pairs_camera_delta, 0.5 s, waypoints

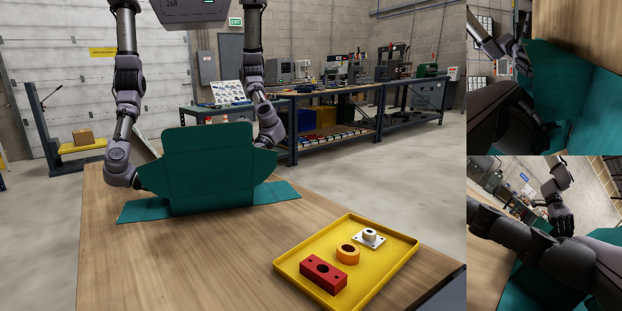R -164 150 836, 53 81 26, 85 -52 -11, 59, tips 123 11 37, 24 86 125, 5 86 125, -14 86 121, -36 83 110. L 51 93 803, 8 86 -50, 99 -4 9, 0, tips 7 -39 123, 21 -51 124, 5 -51 126, -11 -52 122, -29 -50 110. Base. Camera 378, -7 -95 -30

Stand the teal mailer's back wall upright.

R: position x=+2 y=+6 z=+7 rotation rx=+0.9 ry=-0.4 rz=+0.0 grip=-1 thumb thumb_x=+1 thumb_y=+1 thumb_z=+1 index index_x=+0 index_y=+0 index_z=+0 middle middle_x=+0 middle_y=-1 middle_z=+0 ring ring_x=+0 ring_y=+1 ring_z=+1 little little_x=-2 little_y=+7 little_z=-2 | L: position x=+0 y=+10 z=+19 rotation rx=+1.6 ry=-0.1 rz=+0.0 thumb thumb_x=+12 thumb_y=-32 thumb_z=-16 index index_x=-1 index_y=+14 index_z=-7 middle middle_x=+0 middle_y=+11 middle_z=-6 ring ring_x=+0 ring_y=+5 ring_z=-2 little little_x=+0 little_y=+3 little_z=-1 | base forward=+0 left=+0 turn_left=+0.0
